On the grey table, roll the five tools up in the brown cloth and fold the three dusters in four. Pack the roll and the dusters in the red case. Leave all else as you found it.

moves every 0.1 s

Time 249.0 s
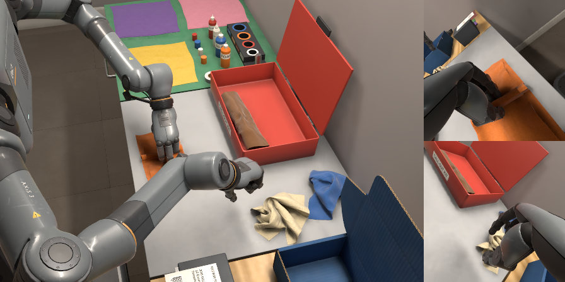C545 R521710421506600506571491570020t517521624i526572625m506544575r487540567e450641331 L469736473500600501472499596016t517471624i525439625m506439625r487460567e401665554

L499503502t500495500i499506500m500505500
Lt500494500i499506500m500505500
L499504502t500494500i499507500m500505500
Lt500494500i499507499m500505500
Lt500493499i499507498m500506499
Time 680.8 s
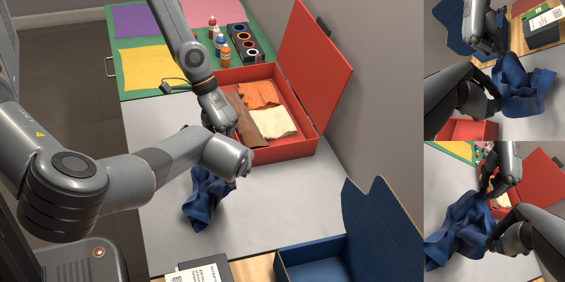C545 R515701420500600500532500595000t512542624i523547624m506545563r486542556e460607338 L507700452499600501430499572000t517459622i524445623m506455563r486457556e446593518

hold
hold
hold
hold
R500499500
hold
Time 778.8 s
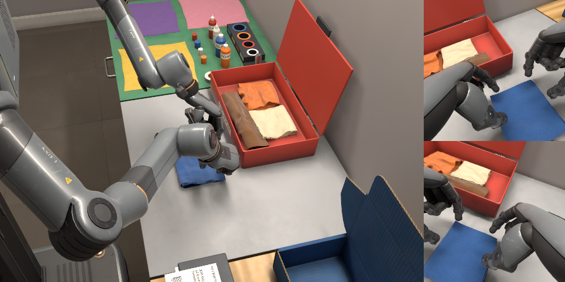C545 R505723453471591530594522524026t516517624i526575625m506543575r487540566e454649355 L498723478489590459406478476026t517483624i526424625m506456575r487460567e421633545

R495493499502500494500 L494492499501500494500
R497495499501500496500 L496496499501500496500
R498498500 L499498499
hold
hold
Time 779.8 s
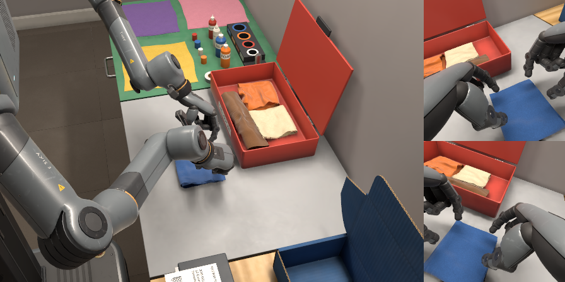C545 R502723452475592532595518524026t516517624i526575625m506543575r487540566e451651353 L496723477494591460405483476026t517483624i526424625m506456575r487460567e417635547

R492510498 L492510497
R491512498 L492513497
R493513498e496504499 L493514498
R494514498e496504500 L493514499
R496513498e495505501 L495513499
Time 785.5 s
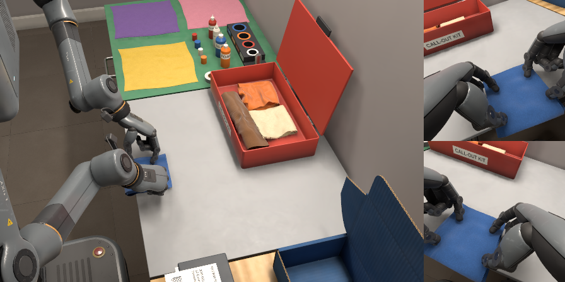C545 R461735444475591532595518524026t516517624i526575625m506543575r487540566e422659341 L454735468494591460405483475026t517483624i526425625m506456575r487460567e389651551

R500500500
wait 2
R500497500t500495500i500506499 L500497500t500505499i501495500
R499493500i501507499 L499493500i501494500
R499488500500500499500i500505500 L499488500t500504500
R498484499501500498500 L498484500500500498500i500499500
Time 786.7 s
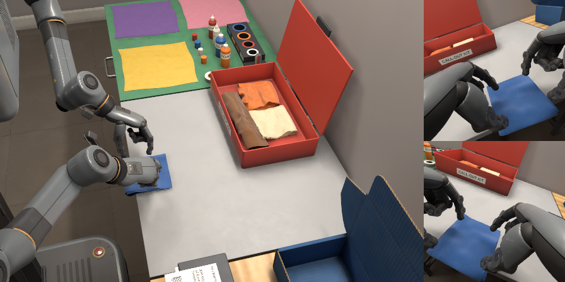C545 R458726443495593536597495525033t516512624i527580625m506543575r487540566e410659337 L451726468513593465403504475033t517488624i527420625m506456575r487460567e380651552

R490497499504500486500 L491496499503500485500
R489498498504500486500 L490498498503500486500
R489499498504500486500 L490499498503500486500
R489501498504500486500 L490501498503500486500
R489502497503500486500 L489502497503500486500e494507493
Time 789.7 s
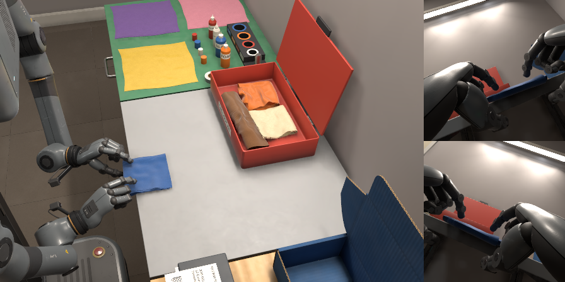C545 R448740442570544557545412512033t516512624i527580625m506543575r487540566e403673358 L442740466589543484455588488033t517488624i527420625m506456575r487460567e375674523

R510494503 L510494503
R508493502 L507493502
R504492502 L505492501
R502493501 L503493501
R501496500 L501495500
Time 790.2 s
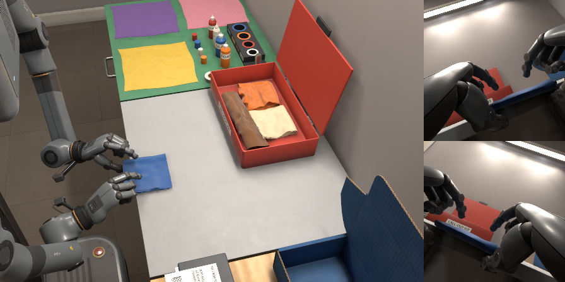C545 R452736443570544557545412512033t516512624i527580625m506543575r487540566e404672356 L445736467589543484455588488033t517488624i527420625m506456575r487460567e376672526

hold
R500499500
hold
hold
Rt501503500i500497500 Lt500497500i500503500
R499499500t501505500i500495500 L499499500t500495500i500505500
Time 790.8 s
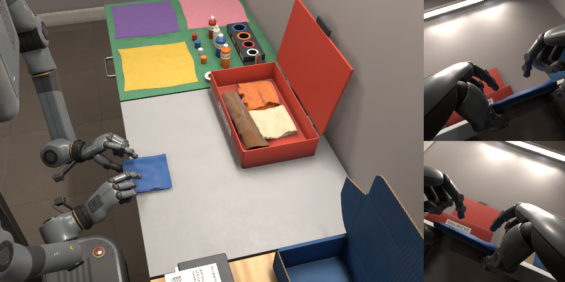C545 R452736443570544557545412512031t517513624i526578625m506543575r487540566e404672355 L445736467589543484455588488031t517487624i526421625m506456575r487460567e376672526

R499498500t500505500 L499498500t500495500
Rt500504500i500495500 L499499500t500496500i500505500
R499499500t500504500i500495500 L499499500t500496500i500505500
Rt500504500i500496500 L499499499t500496500i500505500
R499499499t500504500i500496500 L499499499t500496500i500505500
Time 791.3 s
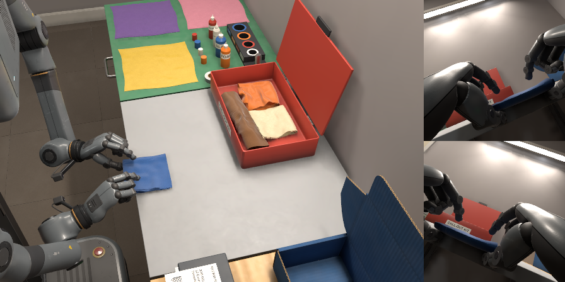C545 R451735443570544557545412512021t517520624i526571625m506543575r487540566e404671355 L445736467589543484455588488021t517480624i526429625m506456575r487460567e375672527

R499499499t500504500i500496500 L499499499t500496500i500505500
R498499500t500504500i500496500 L498499500t500496500i500505500
Rt500504500i500496500 Lt500495500i500505500
R499501500t500504500i500496500 L499501500t500495500i500505500
R499502499t500504500i500496500 L499502500t500495500i500505500
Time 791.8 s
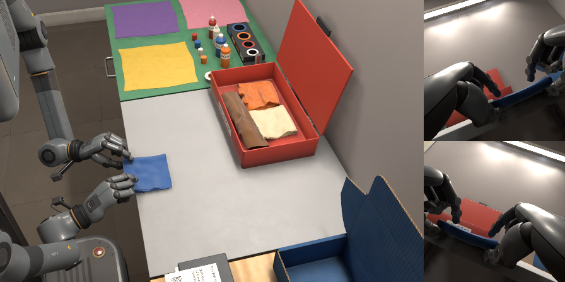C545 R450735442570544557545412512012t517526624i525565625m506543575r487540566e404671355 L444736467589543484455588488010t517473624i525437625m506456575r487460567e375672527

R499502499t500505500i500496500 L499502499t500495500i500505500
R499502500i500495500 L499502499t500495500i500505500
R498502500t500505500i500495500 L499502500t500495500i500505500
R498502500t500505500i500495500 L499502500t500495500i500506500
R499503500t500505500i500495500 L499502500t500495500i500506500
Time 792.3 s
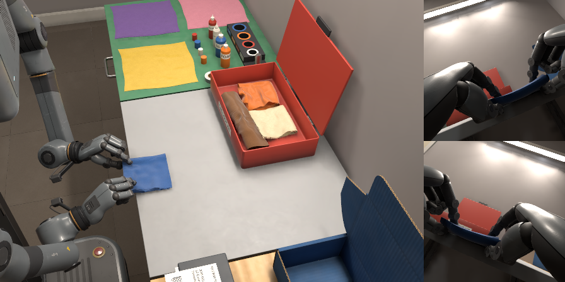C545 R450737442570544557546412512001t517533624i524558625m506543575r487540566e404672355 L444737466589543484455588488000t517466624i524445625m506456575r487460567e375672526

R499503500t500505500i500495500 L498502500t500494500i500506500
R499502500t500505500i500495500 L498503500t500494500i500507499
R499502499t500505500i500494500 L499503500t500494500
R499502499t500506500i500494499 L499502500t500492499i500504499
R499502500t500507499i499493498 L499502499t500493498i499507498
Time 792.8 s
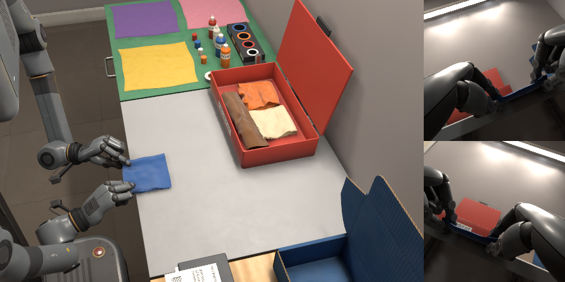C545 R449738442570544557545412512000t517536625i524554626m506543575r487540566e403672356 L443738466589543484455588488000t516462625i524446626m506456575r487460567e375673525

R499502500t500505498i500495498 L499502499t501489496i499513495m500500498r500500498
Rt501510497i499490497m500500499r500500499 Lt502486495i499517493m500500497r500500497
R500501500t501514496i499486495m500500497r500500497 Lm500500497r500500497
Rt501515495i498484494 Lm500500497r500500497
Rm500500497r500500497 Lm500500497r500500497
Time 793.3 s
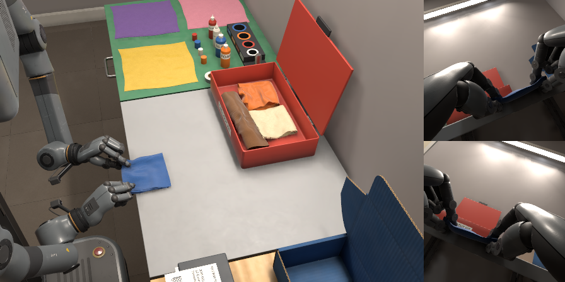C545 R449738442570543557545412512000t516537625i524554626m506543572r487540564e403672357 L442738466589543484455589488000t516462624i524447626m506456571r487460563e375673524

Rm500500497r500500497 Lm500500497r500500497
Rm500500497r500500497 Lm500500497r500500497
Rm500500497r500500497 Lm500500497r500500497
Rm500500497r500500497 Lm500500497
Rm500500497 Lm500500497r500499498
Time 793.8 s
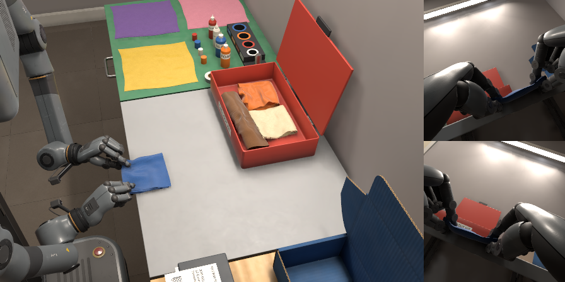C545 R449738442570543557545412512000t516537624i524554626m506544568r487541559e403672357 L442738466589543484455589488000t516462624i524447626m506456566r487460558e375673524

Rm500500497r500501498
R500499500m500500497 L500500501m500499498r500499499
R500497500m500501498r500501499 L500497501r500499499
R500494500499500501500m500501498r500501499 L501493501500500501500r500499499
R500490500499500502500r500501499 L501490500500500502500r500499499
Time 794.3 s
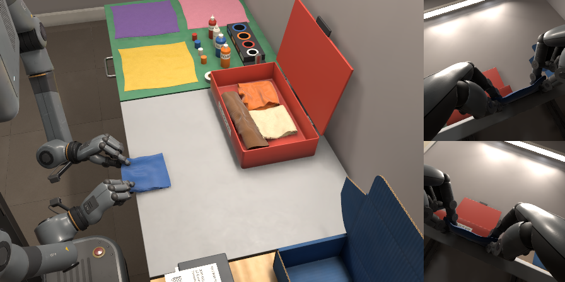C545 R449736442570545556546412512000t516537624i524554626m506545564r487542557e403672355 L443736466588544484454588488000t516462624i524447626m506455563r487458557e374672526

R501487500499500503500e494493487 L501487501500500503500
R502485500499500504500 L501485501499500504500
R503484500499500504500 L502485501499500504500
R504485500499500504500 L504485501499500504500
R505487501499500504500 L505487502499500504500
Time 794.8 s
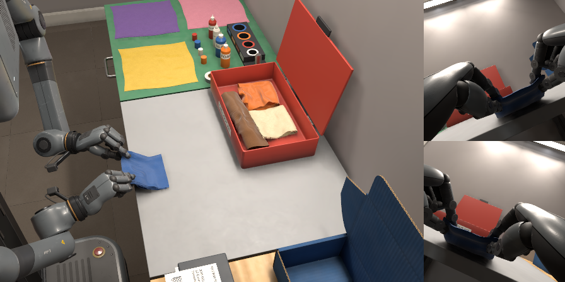C545 R450728442566551555553416514000t516537624i524554626m506545563r486543557e401667347 L444728466585550483447584486000t516462624i524447626m506455563r486457556e373668534

R504489501499500503500 L504489502499500503500
R503493500500500502500 L503492501499500502500e503495506
R502496500500500501500 L501495500
R501498500 L500498500
hold
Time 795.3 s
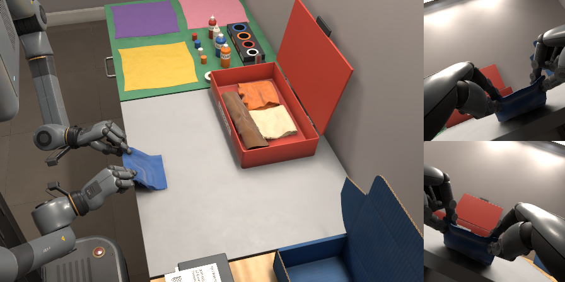C545 R451726443564553555555418515000t516537624i524554626m506545563r486543557e401665345 L445726467583553482445582486000t516462624i524447626m506455563r486457556e373666537

hold
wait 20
R501497500500500501500 L502497501500500501500
R504493501 L504493502500500502500
R507487503499500502500 L507487503500500502500
R510481504499500503500 L510481504499500503500
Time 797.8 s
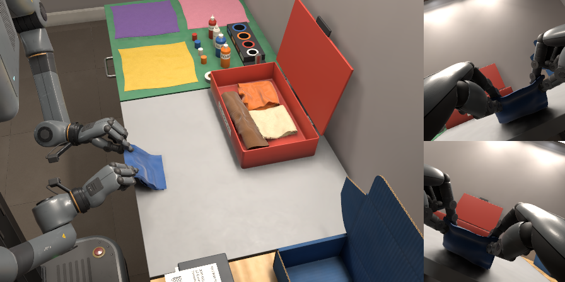C545 R453722443563555555557419515000t516537624i524554626m506545563r486543557e402664343 L447722467582554482443581485000t516462624i524447626m506455563r486457556e373664539

R513477505499500503500 L513477505499500504500
R516474507499500504500 L515475506499500504500
R517474508499500504500 L517474507499500503500
R517475509499500504500 L518474508499500503500
R517476509499500503500 L518475509499500503500
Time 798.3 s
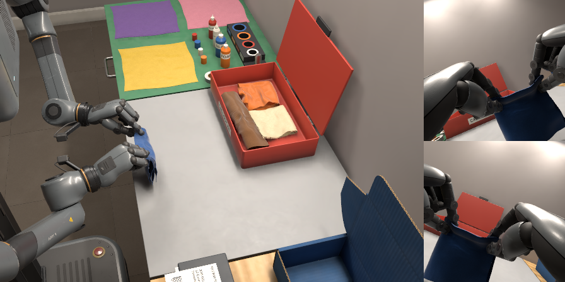C545 R461709447559561554563424517000t515537624i524553626m506545563r486543557e402661340 L455709471578560481437576484000t516462624i524447625m506455563r486457556e374657548

R518476509500500503500t503514496 L518476510499500503500
R519476510500500503500e496504504 L518477510500500503500e507485513
R519477511499500503500e495506507 L519478511500500502500
R520479511499501502500 L520479512499500502500i499515494
R522480512500501502500 L521480513499500503500
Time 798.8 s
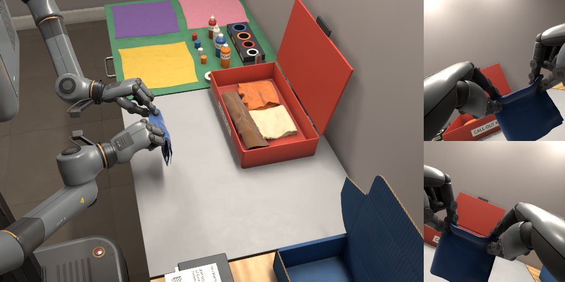C545 R472697453555565552567428518000t515538624i524553626m506545563r486543557e401663342 L466697477574564480433572483000t516462624i524447626m506455563r486457556e377648554

R523482513500500502500 L523482513
R523484513 L524484513
R524485513 L524486514
R524486513 L524486514
R525488514 L524487514e510489505
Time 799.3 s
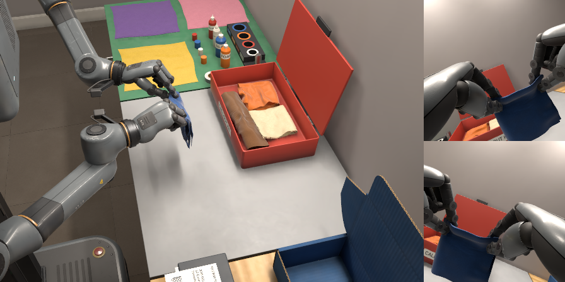C545 R485688461554566553568429518000t515538624i524553626m506545563r486543557e405669351 L479688485573565480432571483000t516462624i524447626m506455563r486457556e380642558

R525489514 L525488514e511489505
R525489514 L526489515e510490504
R525489514 L525490515
R525489514 L525490514
R525490514 L525490515
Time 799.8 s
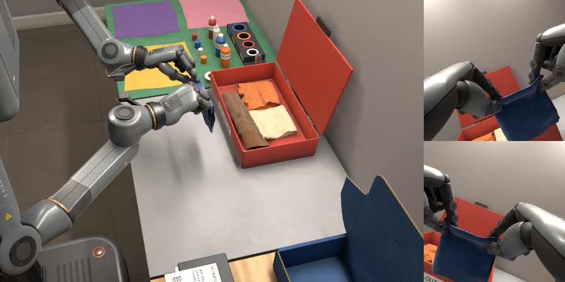C545 R499682469554566553568429518000t515538624i524554626m506545563r486543557e415673361 L493682493573565480432571483000t516462624i524447626m506455563r486457556e386637560

R526490514 L525489515
R526489515e526500515 L526489515
R525489515e527498515 L525490515e512492501
R525490514 L525490515e512492501
R525490515 L525490515e511494500
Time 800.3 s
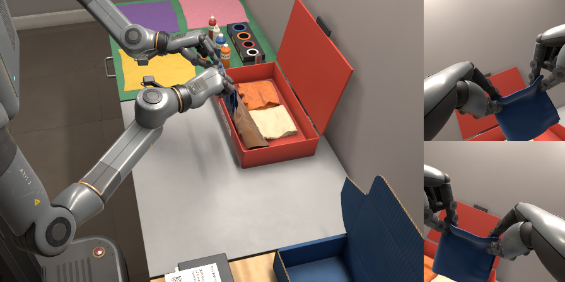C545 R513676478554566553568429518000t515538624i524554626m506545563r486543557e429673370 L507676501573565480432571483000t516462624i524447626m506455563r486457556e392634560

R524490515 L525490515e511495499
R525490515 L525490515
R525491515 L525490515
R525491515 L526491515
R526491514 L526491514
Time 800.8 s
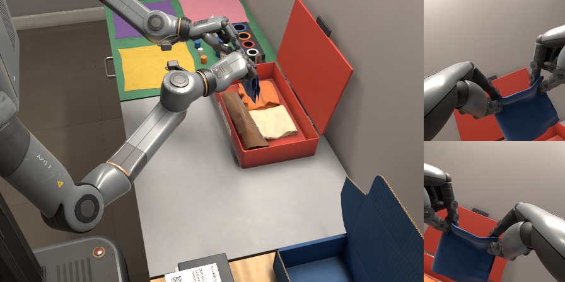C545 R527671486554566552568429518000t515538624i524554626m506545563r486543557e440670381 L521671510573565480432571483000t516462624i524447626m506455563r486457556e398632559

R527491513 L526492514e515496496
R527492512 L527492513
R527493511500500501500e521487516 L528493512500500501500
R528493510e521485516 L528493511e516505490
R529494510500500501500e519485518 L528494510500500501500e514513487
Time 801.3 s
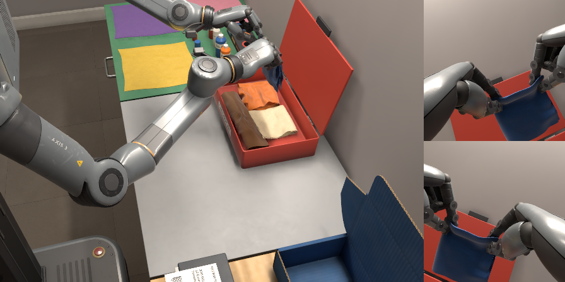C545 R543667493554566552569430518000t515538624i524554626m506545563r486543557e451664390 L537667517573566480431571482000t516462624i524447626m506455563r486457556e407632555

R528495510500500502500 L528494510500500502500e515518483
R525495508 L526495509e514517482
R522495507499500501500 L522496507500499501500e513516482
R515497505 L515498505
R509498502 L509499503500500500500
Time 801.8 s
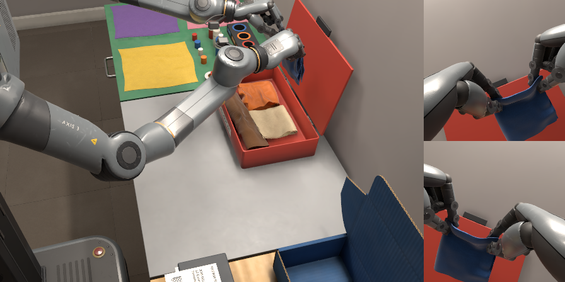C545 R556665498552568552571432519000t515538624i524554626m506545563r486543557e459656399 L550665521571567480430569482000t516462624i524447626m506455563r486457556e414641546

L504499501
hold
hold
hold
R500500500
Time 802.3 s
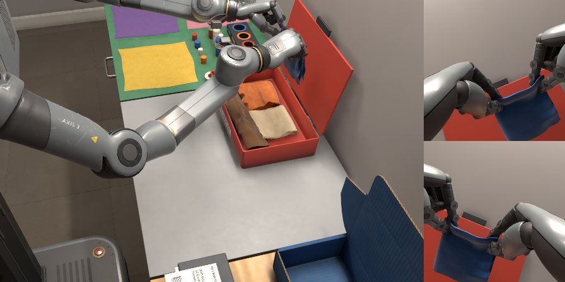C545 R557665498552568552570432519000t515538624i524554626m506545563r486543557e459656400 L551665522571567480430569482000t516462624i524447626m506455563r486457556e414643544

hold
hold
hold
hold
hold
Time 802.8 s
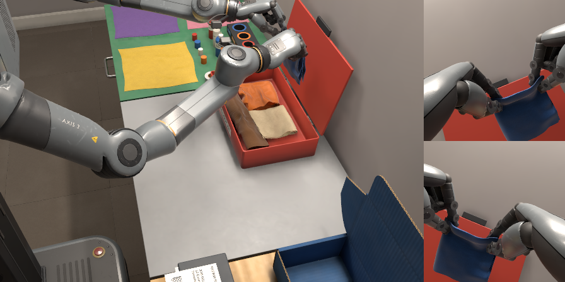C545 R557665498552568552571432519000t515538624i524554626m506545563r486543557e459656400 L551665522571567480430569482000t516462624i524447626m506455563r486457556e414643544

hold
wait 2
R500500500
R500504500e500503500 L500504500e501500502
R500509500e500510500 L500510500e501507502
R500516500e500517500 L500516501500500501500e500515501
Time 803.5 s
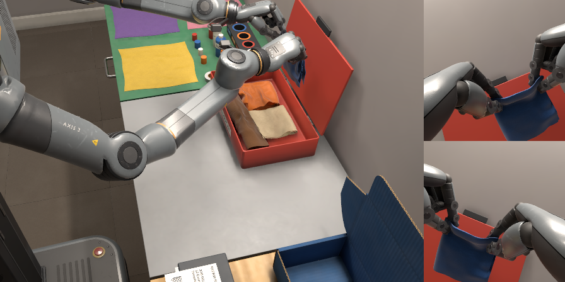C545 R557668498552568552570432519000t515538624i524554626m506545563r486543557e459658400 L551668522571567480430569482000t516462624i524447626m506455563r486457556e414644545

R500522500e499520501 L500522501e499523498
R500526500e498522502 L500526500e498531493
R500525500e498522502 L500525500e499529494
R500522499e500521501 L500521500e500523498
R500519500e500520500 L500519500e500520500
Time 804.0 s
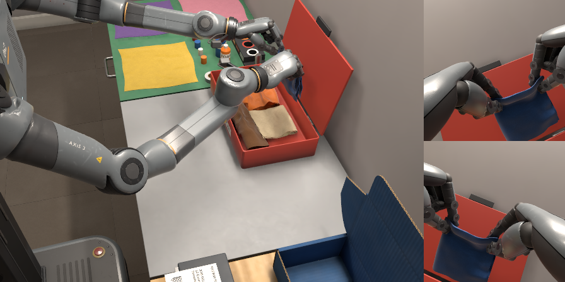C545 R557681498552568552571432519000t515538624i524554626m506545563r486543557e458670401 L551681522570568479429568482000t516462624i524447626m506455563r486457556e414658543

R500519500e500520500 L499520500e500520501
R500519500e500520500 L500520501e500520501
R500519500e501520499 L500520500e500519501
R500520500e500520499 L500520500e500521500
R500519500e500520499 L500519500e500520501
